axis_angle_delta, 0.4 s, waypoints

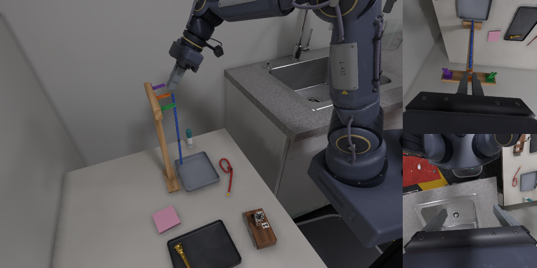R 308 26 538, 0 0 -100, 0 100 0, 110. L 321 621 406, -6 57 -82, -99 -11 0, 9. Camera -294 658 717, 76 -14 -64, -23 -97 -7

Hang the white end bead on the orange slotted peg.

right position: 0.0 0.0 0.0; rotation: 0.76 -0.65 0.00 0.1
left position: -0.1 0.5 -0.5; gripper: 0.7
